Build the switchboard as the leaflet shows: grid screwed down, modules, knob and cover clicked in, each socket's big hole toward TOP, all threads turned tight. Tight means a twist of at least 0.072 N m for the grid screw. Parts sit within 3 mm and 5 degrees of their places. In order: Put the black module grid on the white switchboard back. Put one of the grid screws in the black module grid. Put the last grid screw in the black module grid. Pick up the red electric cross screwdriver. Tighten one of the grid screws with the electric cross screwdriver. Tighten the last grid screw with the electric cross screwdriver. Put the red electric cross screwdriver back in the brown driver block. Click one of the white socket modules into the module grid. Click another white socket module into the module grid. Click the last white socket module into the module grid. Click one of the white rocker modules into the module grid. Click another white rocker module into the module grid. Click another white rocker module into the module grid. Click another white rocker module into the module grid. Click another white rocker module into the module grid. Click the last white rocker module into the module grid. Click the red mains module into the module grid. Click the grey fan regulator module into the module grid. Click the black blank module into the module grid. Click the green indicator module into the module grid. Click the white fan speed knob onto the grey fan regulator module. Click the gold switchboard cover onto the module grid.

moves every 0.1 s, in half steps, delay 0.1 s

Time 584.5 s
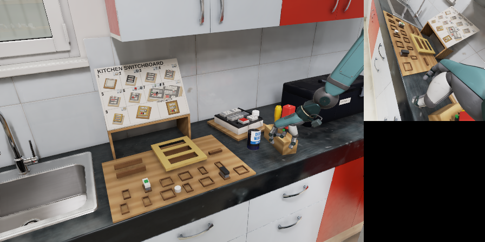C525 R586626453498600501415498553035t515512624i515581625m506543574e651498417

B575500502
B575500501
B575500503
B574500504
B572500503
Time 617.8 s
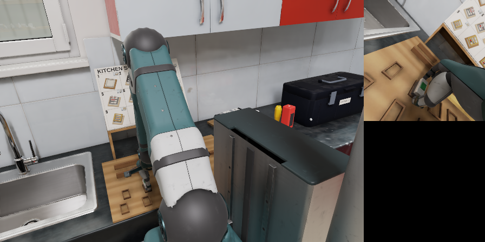C525 R453653438503600503461498592033t515514624i515580626m506544574e477519380

Ri500497499
Rt500504500i500492499m500500499
Rt501506499i501492499m500500497
Rt501507499i501493499
Rt501508499m500500497
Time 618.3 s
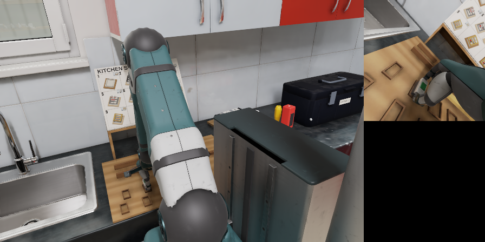C525 R453653438503600503461498592027t515517625i515573625m506544573e477519380

Rt500507499i500493499m500500497
Rm500500497
R500496500m500500497
R500490500
R500476500m500500497
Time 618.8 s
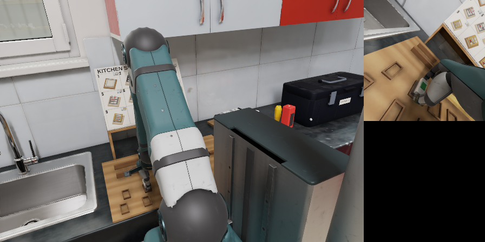C525 R453653438503600504461498592026t515518624i515573625m506544567e477519380

R501460498
R500444500
R499430502
R488426514
R473430533500498500500
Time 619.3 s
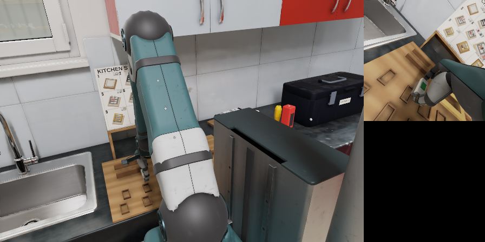C525 R453639438503600504461498592026t515518624i515573625m506544565e480511372

R458438552498496499500
R447446565498494499500
R441450571500494500500
R441452571502494501500
R442452569502494501500
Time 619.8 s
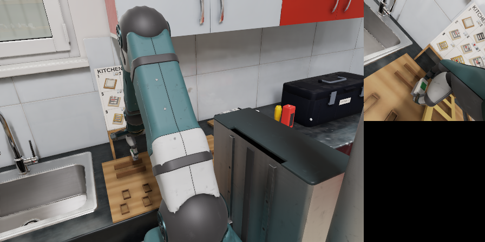C525 R441624453503600503457499590026t515518624i515573625m506544565e479509369

R445454569
R452462557500496500500
R462470542
R476480525502498501500
R491492511
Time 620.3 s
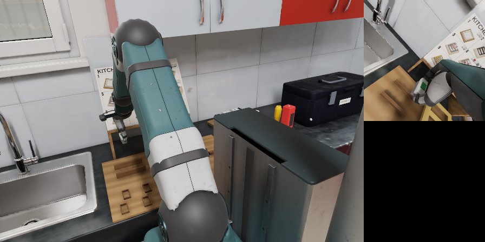C525 R428614468503600503454499589026t515518624i515573625m506544565e475514374

hold
hold
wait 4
B499500500
B494500500
B487500500
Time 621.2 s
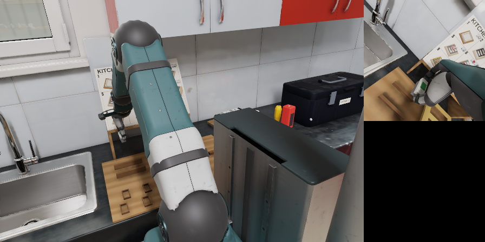C525 R428614469503600504454498589026t515518624i515573625m506544565e474515375

B480500500
B474500500
B468500501
B461500501
B455500501
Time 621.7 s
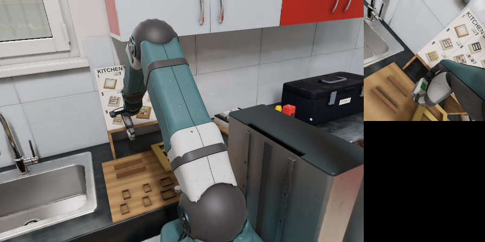C525 R438614473503600504454498589026t515518624i515573625m506544565e484515379

B450500500
Rt499507499i501493499m500501499 B445500501
B440500501
B436500501
B433500501
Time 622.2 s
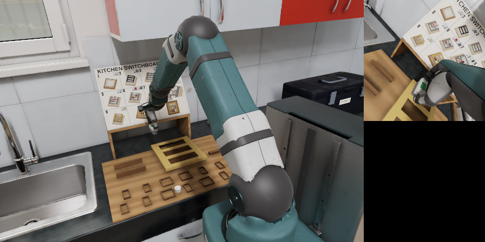C525 R462614484503600504454498589026t514518624i515573625m506544564e509515390

B430500501
B428500501
B427500501
B425500501
B425500501
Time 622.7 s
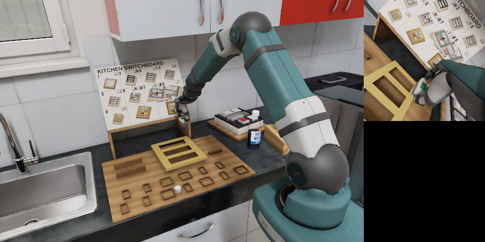C525 R496614499503600504453498588026t514518624i515573625m506545564e543515405

B425500501
B426500501
B427500501
B429500501
B431500501
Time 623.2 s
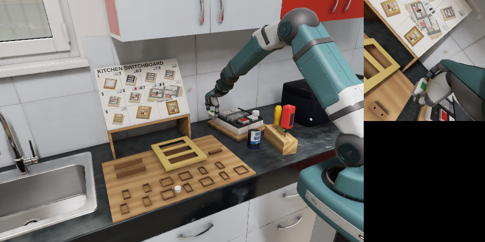C525 R531614515503600504453498588026t514518624i515573625m506545564e578515421

B435500501
B439500501
Rt502506499 B443500501
B448500500
B453500500
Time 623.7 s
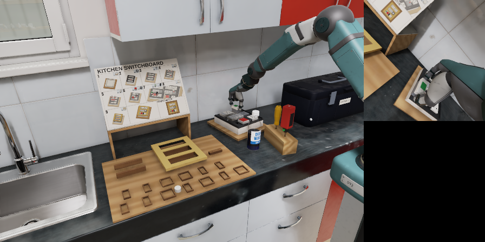C525 R561614529503600504453498588026t514518624i515573625m506545564e609515435

B459500500
B465500501
B472500501
B478500500
Rt500507500 B484500500
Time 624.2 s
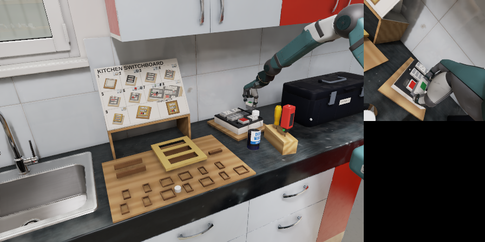C525 R580614538503600504453498588027t515517624i515573625m506545564e627515444

B491500500
hold
hold
hold
hold
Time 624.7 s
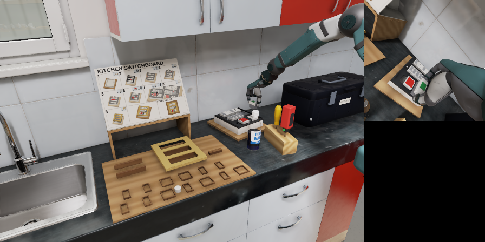C525 R583614539503600504453498588027t515517625i515573625m506545564e631515446

R488514514
R473528528500498500500
R459544545
R455550551500498500500
R459544545
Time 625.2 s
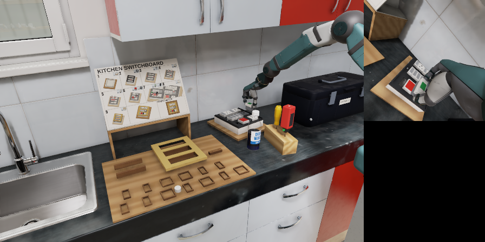C525 R579619545503600503452498588027t515517625i515573625m506545564e628521451

R470532533
R483516518502500501500
hold
hold
hold
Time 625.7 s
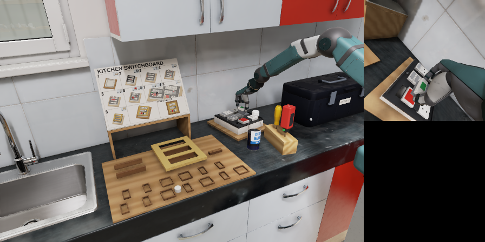C525 R572626552502600503451498587027t515517625i515573625m506545564e623532458

hold
hold
hold
R493512495500498500500
R487526491500496500500
R482540488500496500500t499507499
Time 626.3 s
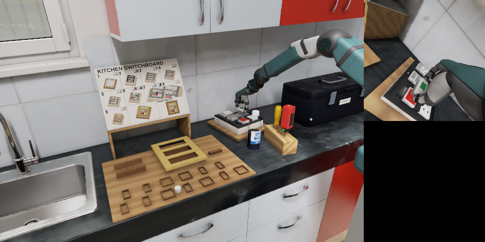C525 R571628551502600503450498587027t515517625i515573625m506545564e623532458

R483546486500496500500
R488540489
R495532494502498501500
R498524499
R500520500
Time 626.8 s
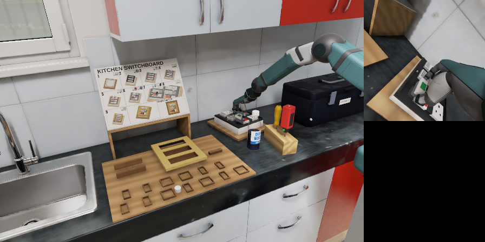C525 R568638549502600504448498585026t514517625i515573625m506545564e620536459

R499518502
R500516500
R500510500
hold
R500502500
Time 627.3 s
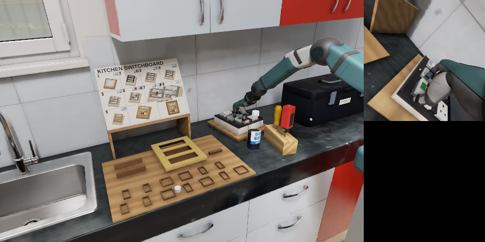C525 R568642549502600504448497586027t514517625i515573625m506545564e620539461

hold
hold
hold
R498500499t501512498i501489498m500500501
R498502499t502519496i502483496
R498506499t502519496i502482496m500500499
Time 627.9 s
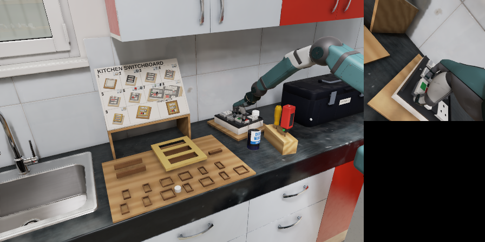C525 R568642549502600504448497585026t514518624i515573625m506545564e620539461

R500512500t502520496i502481495
R500516500
R502518501
R502514501
R500508500
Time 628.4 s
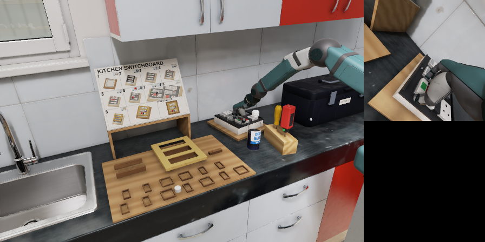C525 R568644549502600504448497585025t515518624i514572625m506545563e619540461

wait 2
Rt501510499i502490499
Rt501500500i500499500
Rt500498500i500502500
Rt500496500i500504500
Rt500494500i500508500m500499503
Rt500493500m500500506
